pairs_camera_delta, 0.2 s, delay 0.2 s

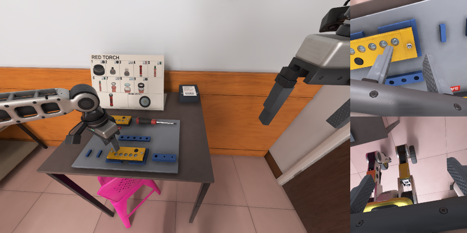R 221 3 218, 0 76 66, 100 4 -5, 110. L -242 108 472, 0 76 65, -87 -32 37, 46. Base. Camera 459, 0 -76 -66

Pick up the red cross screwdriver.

R: position x=+0 y=+0 z=+0 | L: position x=+28 y=-43 z=+46 rotation rx=-0.1 ry=-31.2 rz=-27.1 | base forward=+0 left=+0 turn_left=+0.0
